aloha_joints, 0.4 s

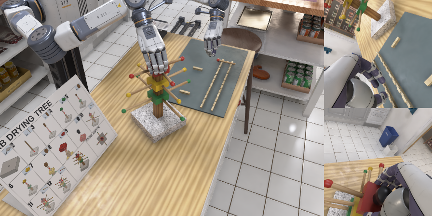R joints 94 13 -69 74 50 -100 79, 674 -36 298, 7 12 -99, 90 -43 1, 55, tips 17 9 124, 21 77 125, 3 80 126, -13 83 122, -28 88 110. L joints 68 60 -60 75 109 -67 -77, 636 362 133, 33 1 -94, -21 98 -7, 14, tips 15 -32 124, 24 -62 125, 6 -62 125, -10 -40 66, -21 -39 59. Torso joints 695. Base. Camera 1229 -622 882, -48 52 -70, 73 68 1
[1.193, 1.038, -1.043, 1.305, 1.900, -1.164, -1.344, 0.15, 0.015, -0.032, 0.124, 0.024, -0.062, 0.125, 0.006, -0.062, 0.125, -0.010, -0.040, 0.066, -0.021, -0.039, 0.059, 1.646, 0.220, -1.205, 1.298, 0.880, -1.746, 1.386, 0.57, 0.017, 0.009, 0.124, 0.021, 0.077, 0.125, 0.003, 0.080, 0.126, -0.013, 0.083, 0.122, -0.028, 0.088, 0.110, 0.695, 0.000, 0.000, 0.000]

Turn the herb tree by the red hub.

[1.143, 1.044, -1.040, 1.078, 1.906, -1.156, -1.501, 0.15, 0.015, -0.032, 0.124, 0.024, -0.061, 0.125, 0.006, -0.061, 0.125, -0.010, -0.040, 0.066, -0.021, -0.039, 0.059, 1.644, 0.225, -1.198, 1.298, 0.890, -1.742, 1.367, 0.44, 0.017, 0.008, 0.124, 0.021, 0.078, 0.125, 0.003, 0.081, 0.126, -0.013, 0.084, 0.122, -0.028, 0.089, 0.110, 0.695, 0.000, 0.000, 0.000]
